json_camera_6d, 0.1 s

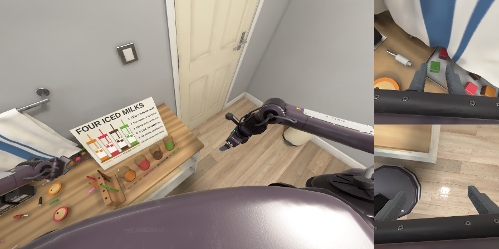R 211 85 649, -20 42 88, 64 -63 44, 110. L -695 234 686, -62 22 76, 39 -75 53, 32. Base. Camera 746, 0 -58 -82
{"right": {"position": [0.211, 0.085, 0.649], "rotation": [-0.743, -0.653, 0.147, 0.640, -0.629, 0.442], "gripper": 0.110}, "left": {"position": [-0.695, 0.234, 0.686], "rotation": [-0.685, -0.621, -0.381, 0.386, -0.753, 0.533], "gripper": 0.032}, "base": [0.000, 0.000, 0.000]}

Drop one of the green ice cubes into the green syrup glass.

{"right": {"position": [0.212, 0.086, 0.649], "rotation": [-0.743, -0.653, 0.146, 0.640, -0.629, 0.442], "gripper": 0.110}, "left": {"position": [-0.702, 0.240, 0.699], "rotation": [-0.686, -0.621, -0.380, 0.386, -0.753, 0.533], "gripper": 0.035}, "base": [0.000, 0.000, 0.000]}
